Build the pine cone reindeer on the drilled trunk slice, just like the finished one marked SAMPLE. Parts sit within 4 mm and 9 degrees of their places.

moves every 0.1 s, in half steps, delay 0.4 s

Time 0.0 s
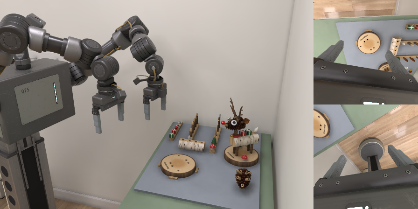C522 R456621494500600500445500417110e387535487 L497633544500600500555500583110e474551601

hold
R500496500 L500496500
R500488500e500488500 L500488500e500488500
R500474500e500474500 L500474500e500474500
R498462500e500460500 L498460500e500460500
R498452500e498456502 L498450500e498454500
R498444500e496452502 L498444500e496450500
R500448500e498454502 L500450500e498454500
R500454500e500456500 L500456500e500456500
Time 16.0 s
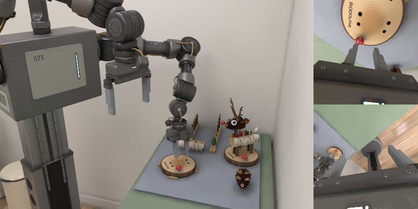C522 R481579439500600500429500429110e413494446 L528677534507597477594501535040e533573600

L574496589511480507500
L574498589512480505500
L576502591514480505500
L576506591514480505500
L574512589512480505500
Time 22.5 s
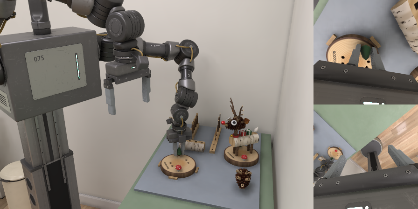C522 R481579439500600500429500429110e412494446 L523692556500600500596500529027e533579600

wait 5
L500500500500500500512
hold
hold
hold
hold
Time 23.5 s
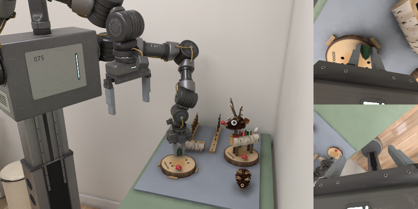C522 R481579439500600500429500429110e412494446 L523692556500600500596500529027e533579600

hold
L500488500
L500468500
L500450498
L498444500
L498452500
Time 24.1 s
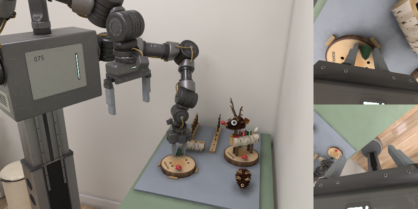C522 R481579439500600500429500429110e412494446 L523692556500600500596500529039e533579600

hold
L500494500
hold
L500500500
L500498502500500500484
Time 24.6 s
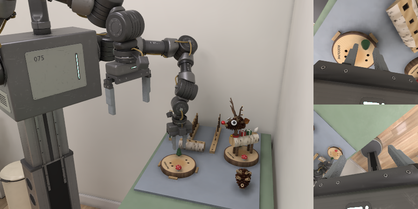C522 R481579439500600500429500429110e412494446 L523681556500600500596500529039e531574605

L505488516500496500500
L513478535500492500500
L523470560498482500500
L531464581498474500500
L536464596500466500500
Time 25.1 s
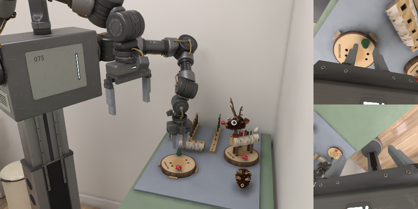C522 R481579439500600500429500429110e412494446 L523681557500600500596500529031e531573606

L537468598500464500500
L538472596500464500500
L538476596502464500500
L537480598502464500500
L537486598500464500500e448496546
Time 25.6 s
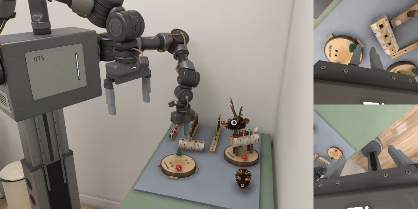C522 R481579439500600500429500429110e412494446 L530673575500600499588500548023e519567626

L537498600500464498500e457498536
L537510598500464498500e468502525
L529534579502472500500
L521558552500482500500
L512566525
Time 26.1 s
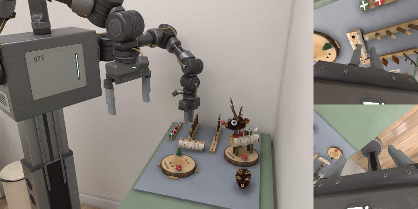C522 R481579439500600500429500429110e412494446 L540668599500600499568501573023e505565639

L505558509
L500542500
L498526500
L498512500
L498504500
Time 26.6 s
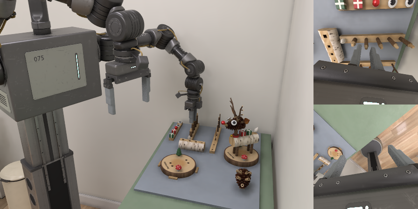C522 R481579439500600500429500429110e412494446 L546679614500600499555501584023e508566636

hold
hold
L500500500502500500485
hold
hold
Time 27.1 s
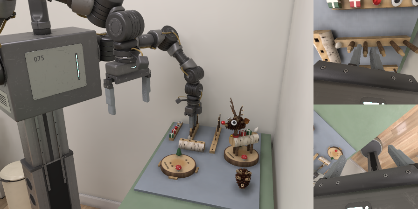C522 R481579439500600500429500429110e412494446 L546684614500600499555500584023e510567635

hold
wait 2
L500492500
L500478500
L498456498
L497430494500504500500
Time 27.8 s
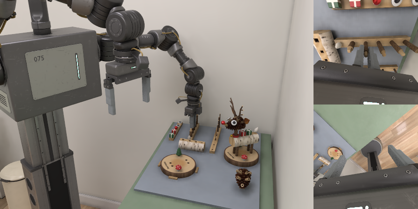C522 R481579439500600500429500429110e412494446 L546684614500600500555500584011e511567634

L490416479500510500500
L478416456500518500500
L468432429500524500500
L460454408500526502500
L457478396500528502500
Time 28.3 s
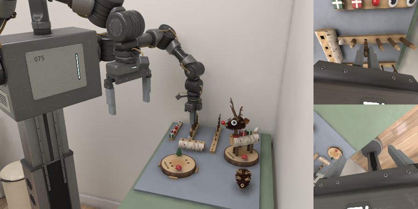C522 R481579439500600500429500429110e412494446 L545674614501600500556500583011e504565640

L455494392500528502500
L455502392500528500500
L453506393500528500500
L451508393500528500500
L453510395498526502500
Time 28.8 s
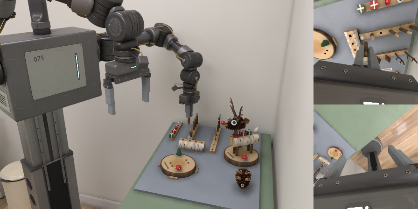C522 R481579439500600500429500429110e412494446 L537661593501600500572500569011e508564637

L453514395498526502500
L453518395500528502500e568518392
L455524398500528500500e563522381
L459528400500526500500
L461538416500520500500
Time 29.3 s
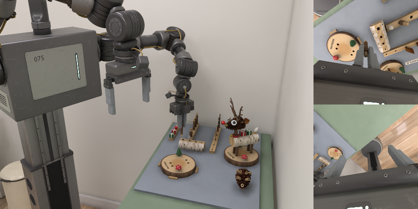C522 R481579439500600500429500429110e412494446 L525663567500600500587500550011e524568619

L473546439500512500500
L483548466
L493538487
L498524498498500500500
hold
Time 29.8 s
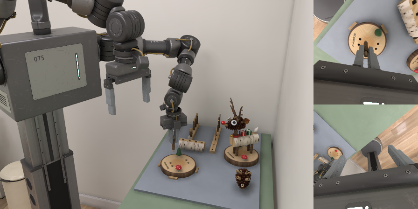C522 R481579439500600500429500429110e412494446 L515671543500600500595500530011e536576591

hold
L500498500
hold
hold
hold
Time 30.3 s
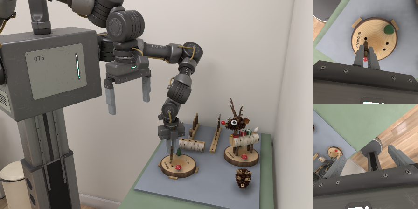C522 R481579439500600500429500429110e412494446 L513678540500600500596500529011e536580588

hold
hold
L498500500
L498500502
L495502506
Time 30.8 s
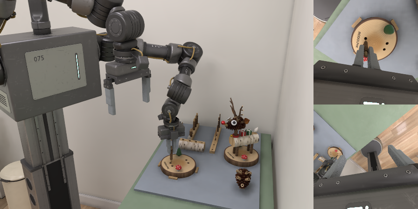C522 R481579439500600500429500429110e412494446 L513678540500600500596500529011e536579589

L495504508
L495506506
L498508502
L500510500
L500510500
L500510500498500498500
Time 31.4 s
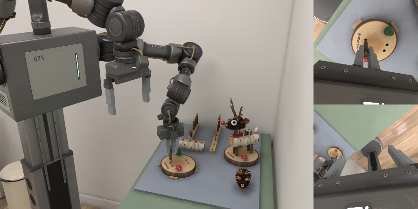C522 R481579439500600500429500429110e412494446 L513679541500600500596500529011e536580589

L500510500
L500510500
L500510500
L498510500
L498510500
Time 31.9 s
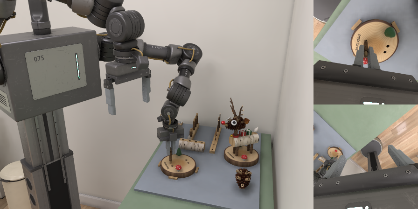C522 R481579439500600500429500429110e412494446 L513681541501600499596499529011e536581590

L500506500
L500502500
hold
hold
L500500500500500500512
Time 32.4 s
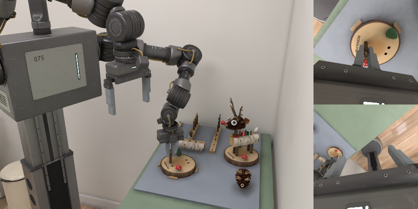C522 R481579439500600500429500429110e412494446 L513684541501600499596499529011e535583589

hold
hold
hold
L500492500
L500476500
L500454502
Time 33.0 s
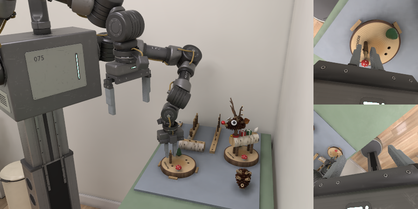C522 R481579439500600500429500429110e412494446 L513684541501600499596499529023e535583589

L501432506500498500500
L510426525500490500500e496450540
L525440560502476500500
L538462592502464502500
L543480604500456502500
L547490607500454500500
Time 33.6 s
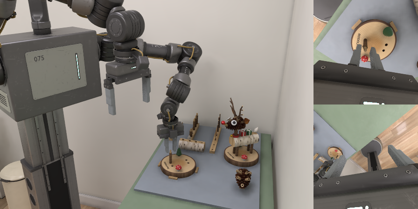C522 R481579439500600500429500429110e412494446 L513673542501600499595499530023e535576594

L547494607500452500500
L545496604500454500500
L547498605500452500500
L545500604500454500500
L547504609500452500500
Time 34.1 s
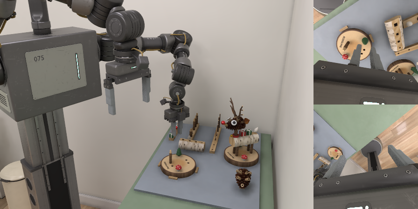C522 R481579440500600500429500429110e412494446 L523666565501600499580500560023e522568622

Re500500500 L547506609502452500500e450492546
L547506607502452500500
L547508603500452500500
L545514604500452500500
L541524598502458500500
